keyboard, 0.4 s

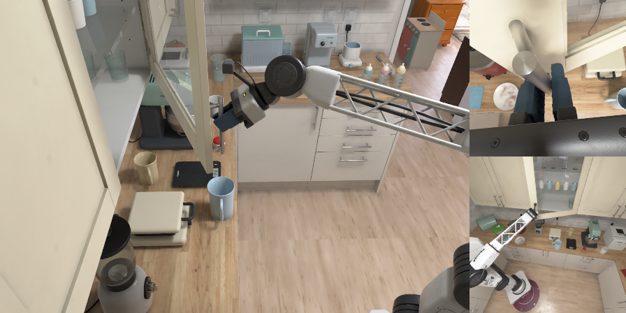R -36 521 738, -82 57 -10, -12 0 99, 12. Camera 1206, 0 65 76, 100 1 0

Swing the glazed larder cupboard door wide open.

> d80 w52 q9 x4
